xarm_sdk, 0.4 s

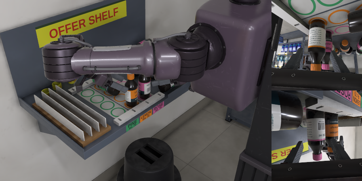R 388 -17 91, 69 69 -23, -71 70 -4, 66. L 434 115 104, -40 -69 -60, 85 -52 3, 66. Base. Camera -314 784 743, 59 -58 -56, -71 -70 -2
right.set_servo_cartesian([387.6, -16.7, 90.6, -171.2, 76.4, -125.9])
right.set_gripper_position(507)
left.set_servo_cartesian([434.5, 115.0, 104.5, 177.4, 53.3, 56.7])
left.set_gripper_position(507)
base.move(0.0, 0.0, 0.0)

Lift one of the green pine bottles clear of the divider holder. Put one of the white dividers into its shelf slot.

right.set_servo_cartesian([386.7, -18.1, 143.5, -138.5, 54.7, -84.2])
right.set_gripper_position(430)
left.set_servo_cartesian([450.0, 155.4, 113.6, 166.1, 33.9, 35.0])
left.set_gripper_position(198)
base.move(0.0, 0.1, 0.0)
